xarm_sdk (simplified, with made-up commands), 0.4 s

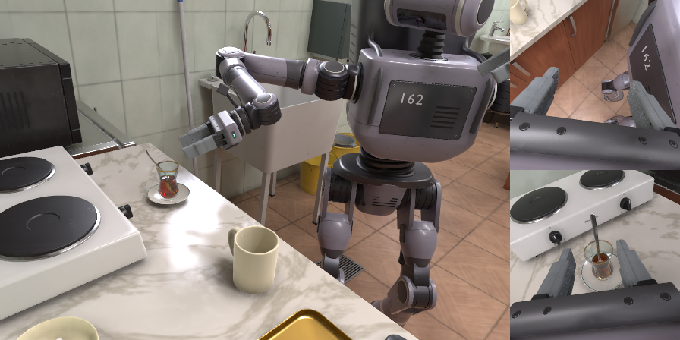R 348 -601 137, 34 -85 -40, -93 -37 0, 57. L 288 55 352, -8 -73 -67, -98 19 -9, 94. Camera 1134 -409 503, -88 -3 -46, -7 100 7
right.set_servo_cartesian([348.4, -601.3, 136.8, 179.3, -66.5, -67.7])
right.set_gripper_position(512)
left.set_servo_cartesian([287.8, 55.0, 351.8, -172.8, -47.2, -106.4])
left.set_gripper_position(850)

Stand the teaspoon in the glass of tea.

right.set_servo_cartesian([331.2, -555.1, 158.3, 179.3, -66.5, -68.2])
right.set_gripper_position(792)
left.set_servo_cartesian([287.6, 55.0, 352.1, -172.8, -47.2, -106.4])
